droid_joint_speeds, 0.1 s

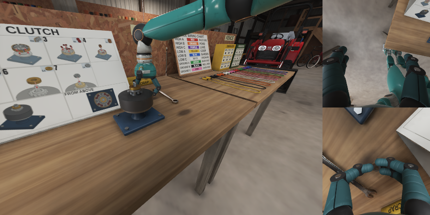R joints 76 64 -74 76 89 -77 -10, 539 -350 11, 0 -1 -100, 79 62 0, 7, tips 0 -15 129, 12 6 130, -12 14 130. L joints 130 79 -88 76 -64 115 -62, 445 356 427, 0 0 -100, 0 -100 0, 126, tips 0 75 145, 12 -74 147, -12 -74 147. Torso joints 476. Base. Head -46 30. Camera 171 -65 214, 60 -62 -50, -72 -70 0

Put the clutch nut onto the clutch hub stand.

[-0.06, 0.29, 0.10, 0.39, 0.04, -0.07, -1.40, 1.00, 0.000, 0.000, 0.000, 0.000, 0.000, 0.000, 0.000, 0.000, 0.000, -0.01, 0.00, 0.00, -0.02, -0.01, 0.00, -0.02, 0.00, 0.000, 0.000, 0.000, 0.000, 0.000, 0.000, 0.000, 0.000, 0.000, 0.000, 0.000, 0.000, 0.00, 0.00, 0.00]
